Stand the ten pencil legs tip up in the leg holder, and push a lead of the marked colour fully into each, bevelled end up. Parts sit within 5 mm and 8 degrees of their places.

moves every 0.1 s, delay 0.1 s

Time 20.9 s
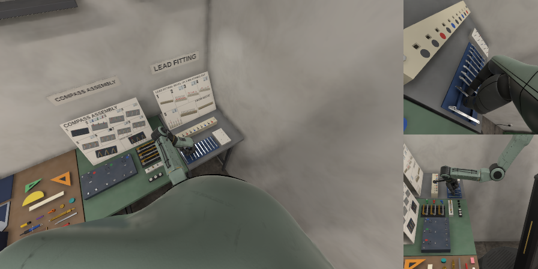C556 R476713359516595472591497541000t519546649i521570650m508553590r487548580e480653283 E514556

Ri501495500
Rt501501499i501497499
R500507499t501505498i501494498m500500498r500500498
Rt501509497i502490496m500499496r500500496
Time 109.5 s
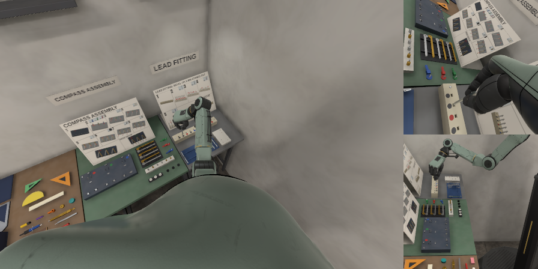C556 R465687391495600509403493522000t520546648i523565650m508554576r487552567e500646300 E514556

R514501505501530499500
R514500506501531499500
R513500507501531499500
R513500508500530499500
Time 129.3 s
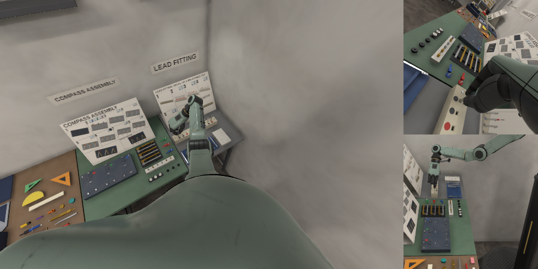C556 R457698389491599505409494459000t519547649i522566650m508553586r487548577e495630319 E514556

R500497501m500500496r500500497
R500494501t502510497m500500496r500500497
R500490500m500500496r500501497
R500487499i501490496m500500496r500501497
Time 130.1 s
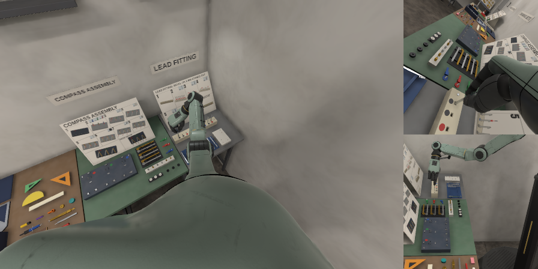C556 R457692389491599505409494459000t519547649i522566650m508553577r487550570e495631318 E514556

Rr500502499
hold
R500499500
R500495500
R500489500
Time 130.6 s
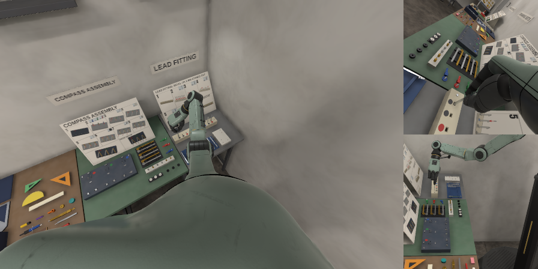C556 R457691389491599505409494459000t519547649i522566650m508554576r487552567e495631318 E514556

R502488500500504500500
R504491501500510500500
R507496501500517500500
R509499502500524500500
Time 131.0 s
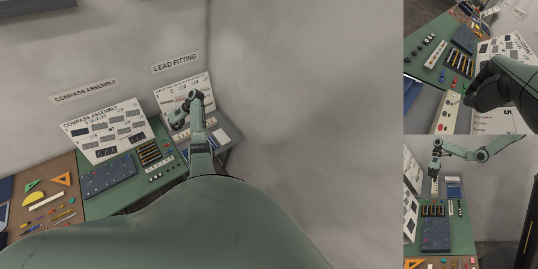C556 R458687389492599506405494469000t519547649i522566650m508554576r487552567e496633316 E514556

R511500501500529501500
R512500502500531501500
R512500502500530500500
R511500502500530500500
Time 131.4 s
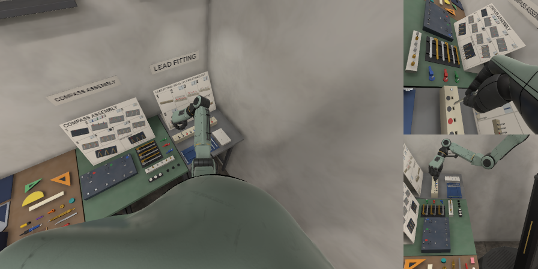C556 R463686391494599508401493512000t519547649i522566650m508554576r487552567e499643304 E514556

R511501503501531500500
R511501503501531500500
R512500504500530499500
R512500505500530499500
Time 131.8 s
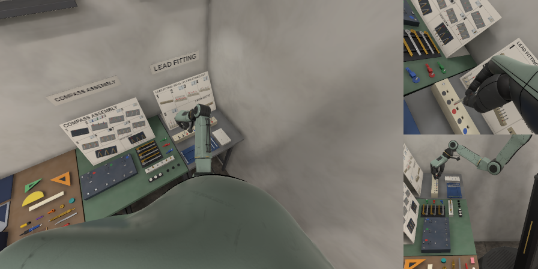C556 R468687392498600510417493556000t519547649i522566650m508554576r487552567e499651291 E514556

R511500507501531499500
R511501507501531499500
R511501507500530499500
R511500507500530499500
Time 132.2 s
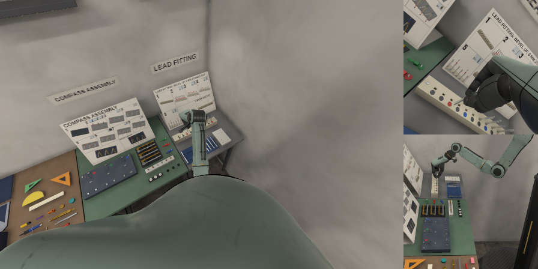C556 R474687395503600509452494587000t519547649i522566650m508554576r487552567e498655284 E514556

R511500508501531499500t503511497
R511501508501531499500
R510501508500531499500
R510501508500531499500
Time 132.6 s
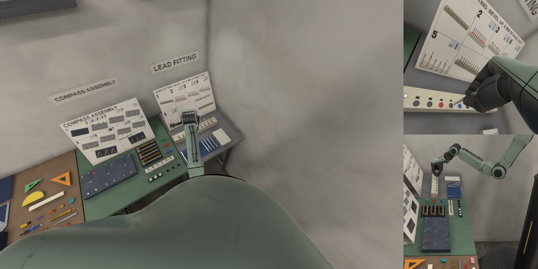C556 R479687398507600507497493600000t520547649i522566650m508554576r487552567e495655282 E514556

R509501509500530499500
R508500510500530499500
R508500510499531499500
R508500510499531499500
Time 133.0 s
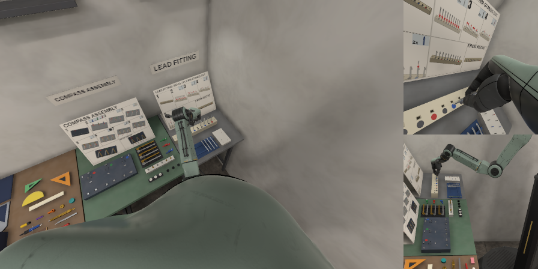C556 R483687402508600503542493590000t520547649i522566650m508554576r487552567e490652288 E514556

R508500510499531499500
R508500509499531499500
R508500509499528499500
R507499508500525499500
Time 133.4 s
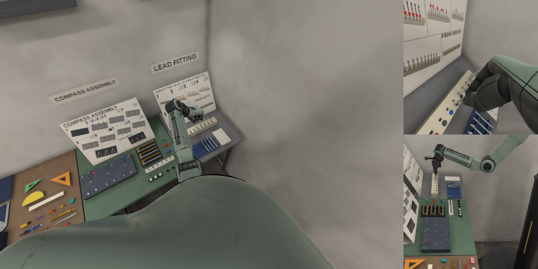C556 R487687406509600499579494561000t520547649i522566650m508554576r487552567e485644301 E514556

R504501505500518499500
R502504503499510500500
R501504501499504500500
hold
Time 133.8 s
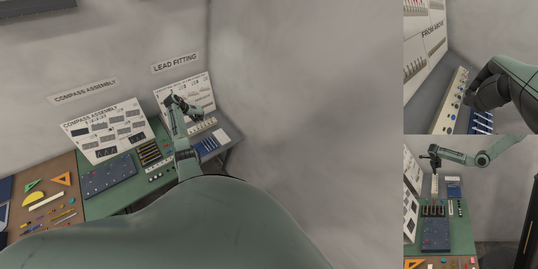C556 R489688408508600496591494541000t520547649i522566650m508554576r487552567e482636310 E514556

hold
R500500500
R501502501
R501504501
R500505501
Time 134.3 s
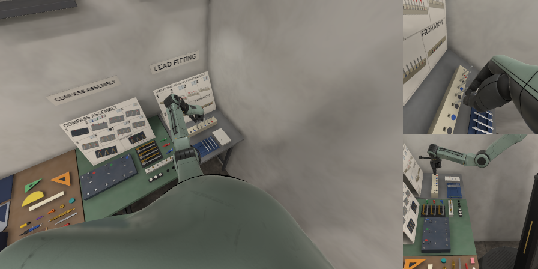C556 R489689408509600496591494541000t520547649i522566650m508554576r487552567e482636311 E514556

R500505500
R500505500
hold
hold
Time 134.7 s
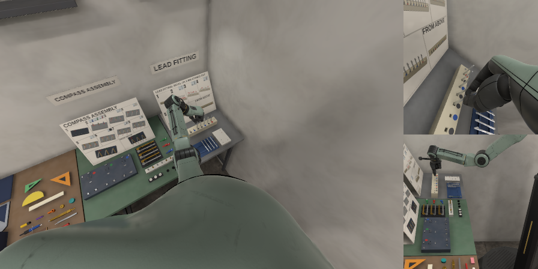C556 R489691408509600496591494542000t520547649i522566650m508554576r487552567e481636311 E514556

R500500500
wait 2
R500500499
R501500499
R501504499501500500500
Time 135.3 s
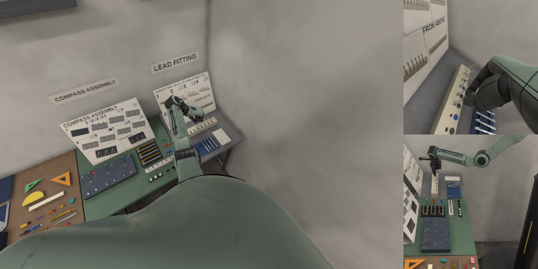C556 R489691408509600496591494542000t520547649i522566650m508554576r487552567e482636311 E514556

R500507499502500501500
R501506498507500504500
R502503497513500508500
R503502495519500511500
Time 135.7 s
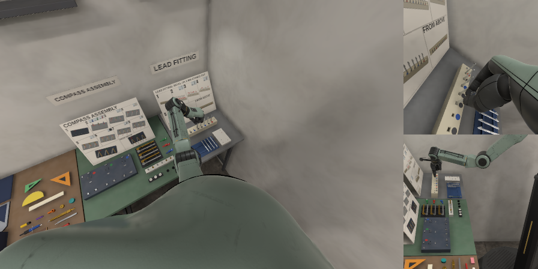C556 R489693408506600501591494541000t520547649i522566650m508554576r487552567e483639308 E514556

R503502495523500514500
R503503495525500515500
R502504496526500515500
R502506496521500513500
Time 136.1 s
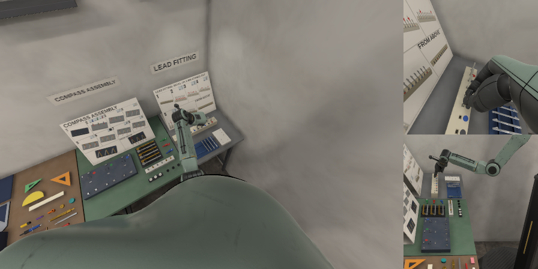C556 R489694407487594532592499540000t520547649i522566650m508554576r487552567e490651290 E514556

R501507497515500509500
R500509499509500505500
R500512500t501510496i501492497
R500509501t501504499i501496499
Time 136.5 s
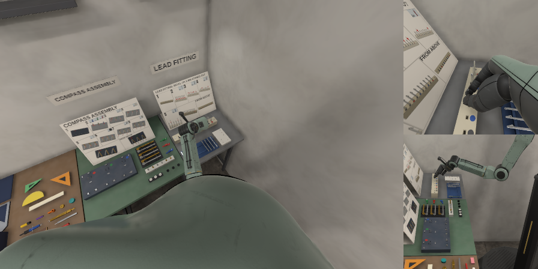C556 R489697407474581553591503540000t520547649i522566650m508554576r487552567e494657277 E514556

Rt500499500i500499500
Ri500501500
hold
Rt501499500
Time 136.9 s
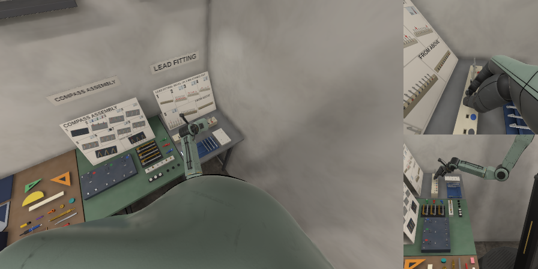C556 R489699407474580554591502540000t519546649i522567651m508554576r487552567e494657277 E514556

Rt501498500i500502500
Rt501497500i500503500
R500500500t500498500
Ri499500500m500499506r500498505
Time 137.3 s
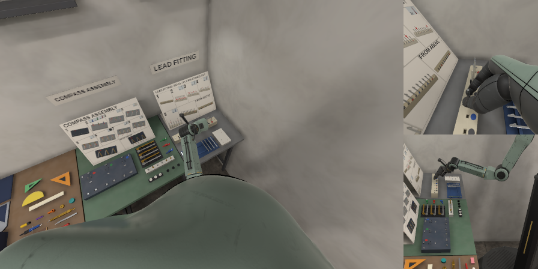C556 R489699407474580554591502540000t520544649i522569650m508554576r487552567e494657277 E514556

Rm500499505r500497508
Ri500499500m500499509r500497508
Rr500499506
Rm499501505r500500504
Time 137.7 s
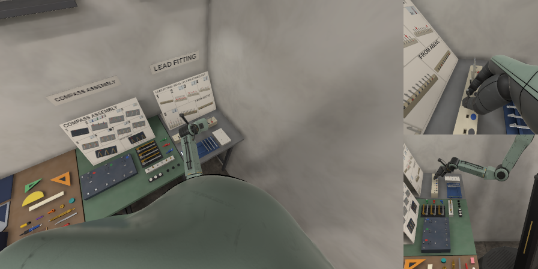C556 R489699407474580554591502540000t520543649i521570650m508552582r487549575e494657277 E514556

Rm500500503r500500503
Rt499500500m500500503
R502500496
R505499491
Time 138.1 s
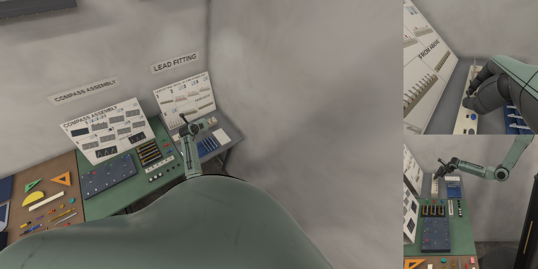C556 R489699407474580554591502540000t520543649i522570650m508552588r487549579e494657277 E514556

R509500484497500499500t500499500i500501500
R511500478493500497500
R510502475486499493500
R509505474480498489500
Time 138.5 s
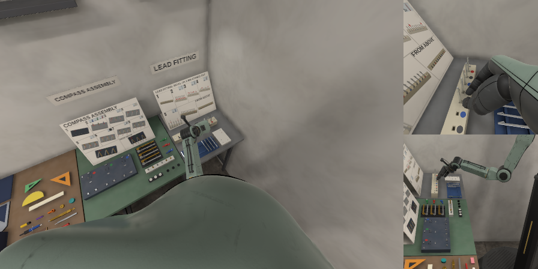C556 R493699401476583550591503540000t519542649i522570650m508552589r487549580e495658272 E514556

R508505474476498487500
R508506473474498486500
R508507472474498486500
R508508472474499486500
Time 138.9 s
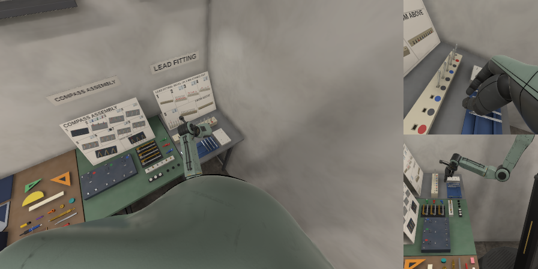C556 R497702387491598519591500542001t519542649i522570650m508552589r487549580e494657276 E514556

R506510476475499487500
R505514483477499488500
R503515491482499491500
R500513498488499494500
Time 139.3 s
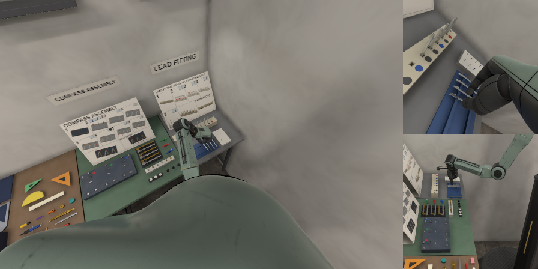C556 R501707375511598483590498544001t519542649i522570650m508552589r487549580e490654284 E514556

R499508500494500496500
hold
hold
R500501500
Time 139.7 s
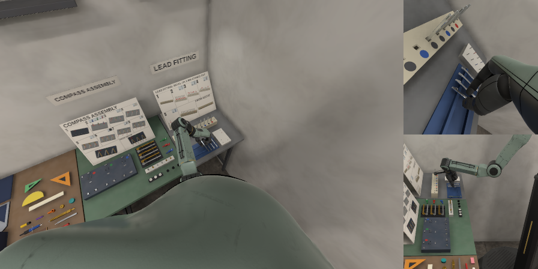C556 R501710374517595472589497545001t519542649i522570650m508552589r487549580e488651289 E514556

R500504500
R500505499
R499506499
R499507499
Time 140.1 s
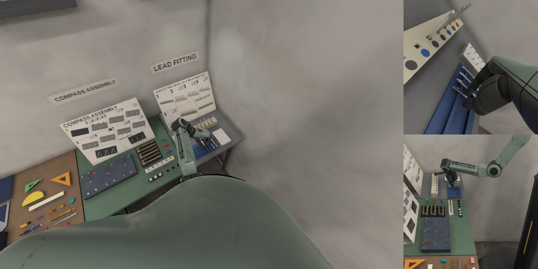C556 R501711374517595472589497545001t519542649i522570650m508552589r487549580e488651289 E514556

R499507499
hold
R500504499
R500504500499500500500t501504500i501496500
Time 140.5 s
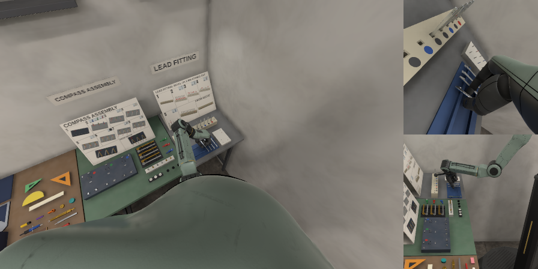C556 R501713374517595473589497545000t519542649i521571650m508552589r487549580e488651290 E514556

Rt501506500i501494500
R500504499i501494500
Rt500505500i501493499
Rt500503499i501494498
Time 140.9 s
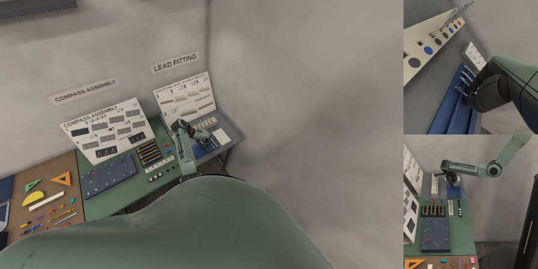C556 R501713374517595472589497545000t519546649i521568651m508552589r487549580e488651290 E514556

Rt501506497i502490496m500500497r500500497
Rt501510496i502487495m500500496r500500496
Rm500500496
Rt501509497m500500496r500500497
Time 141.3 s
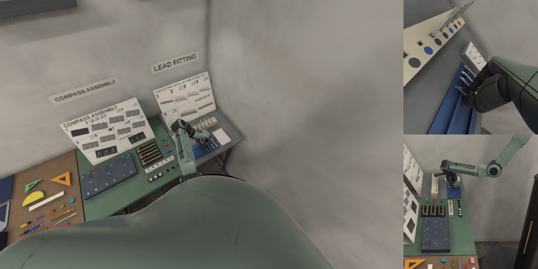C556 R501713374517595473589496545000t519548648i522567651m508553587r487549577e488651290 E514556

Rm500500496r500500497
Rt502509497m500500496r500500497
Rm500500496r500501497
Rm500500496r500501497
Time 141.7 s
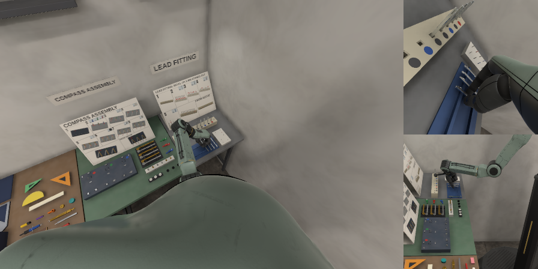C556 R501713374517595473589496545000t519548648i522567651m508553581r487549573e488651290 E514556

hold
R500501499500500502500m500501497r500501497
R500495498502500503500
R500487499507500504500
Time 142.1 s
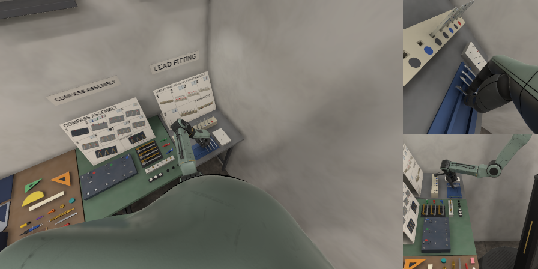C556 R501713374517595473589497545000t519548648i522567651m508553577r487550570e488651290 E514556

R499481502512500507500t501506498i501492497r499501499
R497480505518501510500t501503499i501495498m500500501r500501500
R495481508523501513500t501505499i501494499m500500502r500500501
R494484509525501514500t501507498i501493498
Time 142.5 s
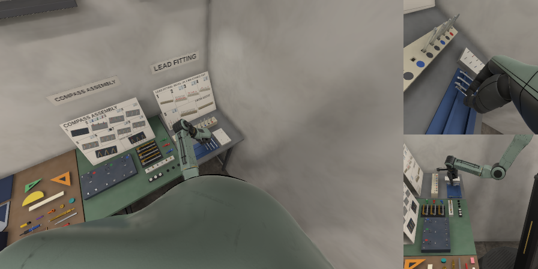C556 R500706376506599490590498544000t519547648i522566650m508554576r486551568e491655281 E514556

R494485510526502515500t501508498i501492498
R493485511527502515500t501509497i501491497m500500499r500501499
R493485511527502515500t502510497i502490497
R493487510527502514500i502489496m500500498
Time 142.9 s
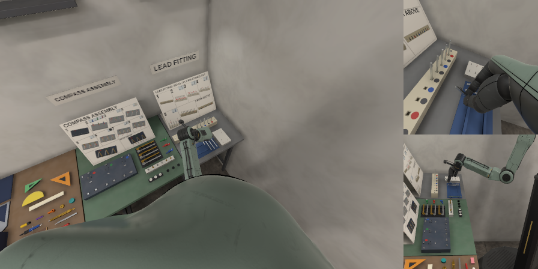C556 R496699382485595529591502542000t519547648i522566651m508554578r486551569e496660266 E514556

R493488511527501514500
R491490514527501515500
R488493520527501515500
R487498523524501514500
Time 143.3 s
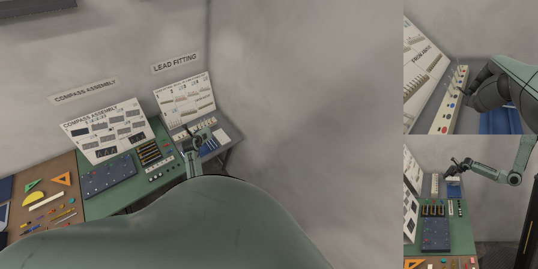C556 R492692389467571563591505541000t519547648i522566650m508554576r486552568e499662253 E514556

R486503523520501512500
R486505522517500510500
R488507517512500507500
R492508511507500504500
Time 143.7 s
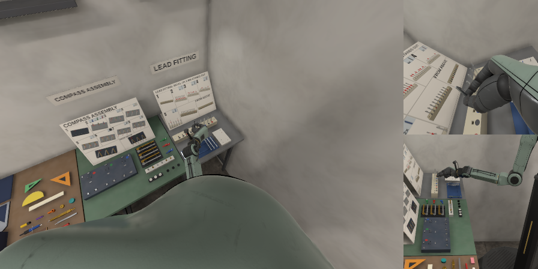C556 R486691399458541581590509543000t519547648i522566650m508554576r486552568e498662254 E514556

R496506506t501508497i501492497r500500499
R499502502t501505498i500495498
R500500500500500500500t501504499i500496499m500500502r500499501
Rm500499503r500499503
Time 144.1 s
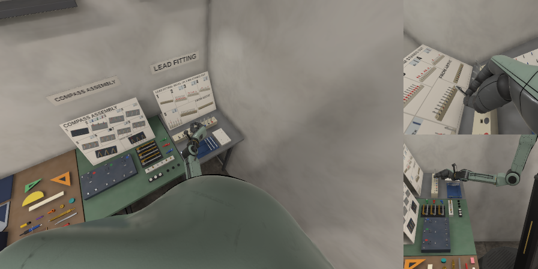C556 R483693403456534583590509543000t519547648i522566650m508554576r486552567e498661257 E514556

R500501500m500499503r500499503
Rm500500503r500499503
R500502500
R500504500
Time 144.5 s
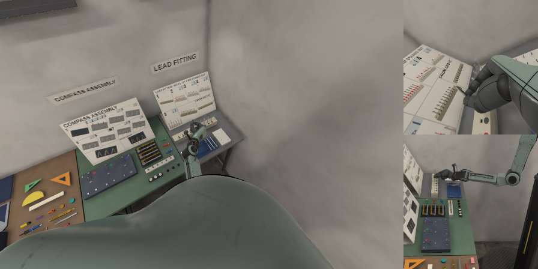C556 R483693403456534583590509543000t519547649i522567651m508553579r487550571e498661257 E514556

R500505500
R500505500
R500505500
R500504500
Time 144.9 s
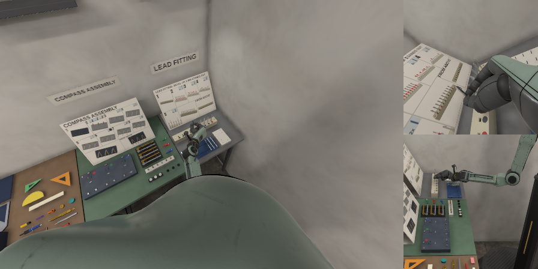C556 R483695403456534583590509543000t519547649i522567651m508553581r487550572e498661258 E514556

hold
hold
R500500499
hold
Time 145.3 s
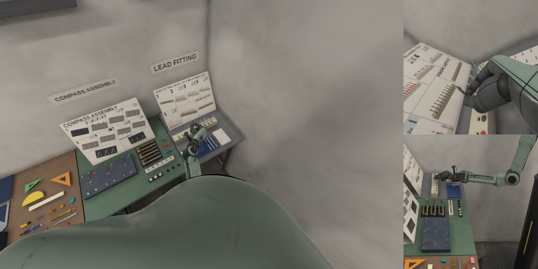C556 R483696403456534583590509543000t519547649i522567651m508553581r487550572e498661258 E514556

R501503499
R501507499
R500512500
R500514500
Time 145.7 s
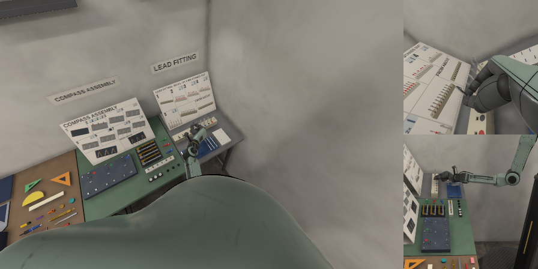C556 R483698402456534583590509543000t519547649i522567651m508553581r487550572e498661258 E514556

R499512501
R499509501t501504499i500496499
Rt500501500i500499500
R500502500t500499500i500501500
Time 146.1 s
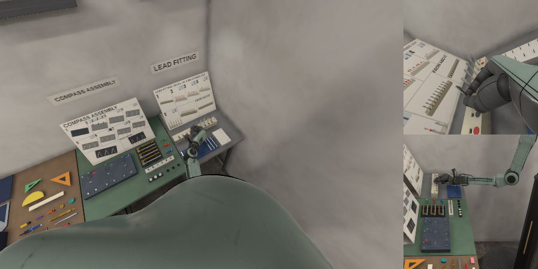C556 R483703403456534583590509543000t520547649i522567651m508553581r487550572e497661259 E514556

hold
Rt500499500i500501500
Rt500499500i500501500
Rt500497500i499503500
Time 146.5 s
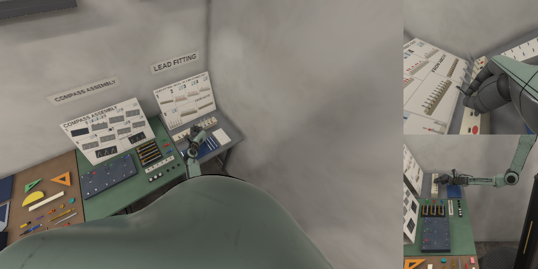C556 R483703403456534583590509543000t519545649i522568651m508553581r487550572e497661259 E514556

Rt500497500
Rm500500503r500499503
Rm500498505r500499505
Ri500500499m500498505r500499506
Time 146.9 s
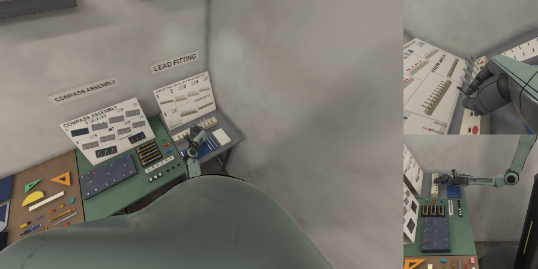C556 R483703403456534583590509543001t519542649i521571651m508553581r487550572e497661259 E514556

Rm500499504
Rm500500503r500500503
Rm500501502
Rm500501502
hold
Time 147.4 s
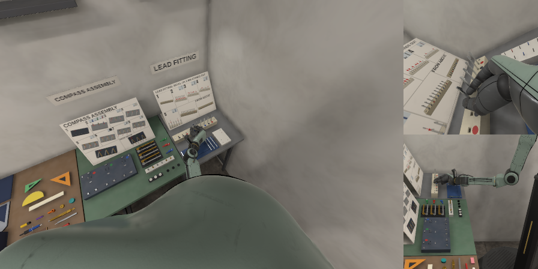C556 R483703403456534583590509543000t519542649i521571650m508552588r487549579e497661259 E514556

hold
R504498494
R508496488
R512495483497500498500
R513494481493500496500
